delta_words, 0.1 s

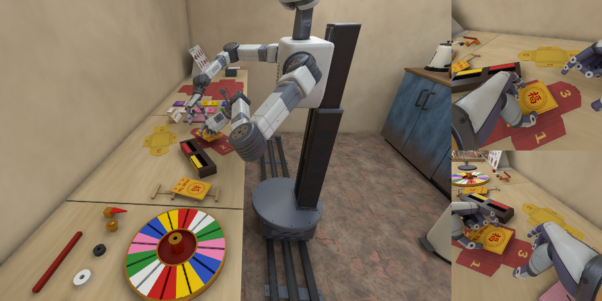R -161 465 1030, 31 87 -40, -79 0 -61, 57, tips 15 -2 124, 15 96 125, 6 44 74, -10 40 66, -21 39 60. L -99 486 924, -30 86 40, 80 0 60, 41, tips 16 -12 120, 15 -91 120, 6 -45 63, -10 -43 56, -22 -42 51. Base. Camera 525, -2 54 84, 100 4 0

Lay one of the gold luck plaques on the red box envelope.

R right 0 tipaway 0 open 1t500499500i500501500m500500499r500500500l500500500 L right 4 down 10 away 4 cw 1 close 15t498489496i501521498m500500500r500501500l500500500
